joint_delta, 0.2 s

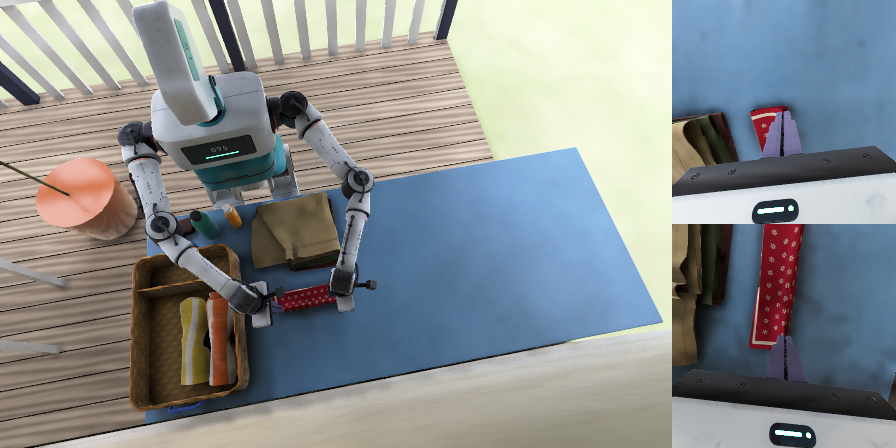R joints 87 -7 -99 36 -75 75 -48, 590 51 44, 0 21 -98, 100 -4 -1, 2. L joints 77 30 -73 57 75 -92 -67, 599 270 42, -1 0 -100, 100 -4 -1, 2. Torso joints 329. Base. Camera 830 230 1296, -37 6 -93, 22 98 -3

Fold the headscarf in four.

R481454503394502506441498 L498471497442492518473498 B500500500
